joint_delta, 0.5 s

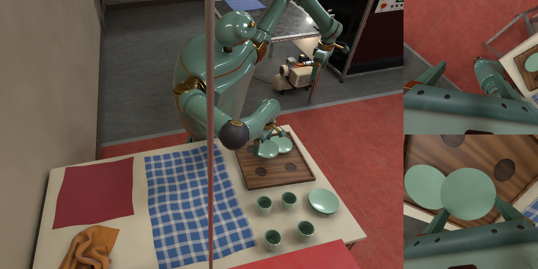R joints 113 25 -108 128 -117 87 -107, 366 -71 862, 1 1 -100, 6 -100 -1, 103. L joints 13 135 0 122 153 -80 46, 390 373 1031, 1 0 -100, 0 -100 0, 110. Torso joints 232. Base. Camera 734 -900 1774, -47 55 -69, 77 64 -2

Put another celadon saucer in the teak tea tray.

R496497499532487501530492 B500500500
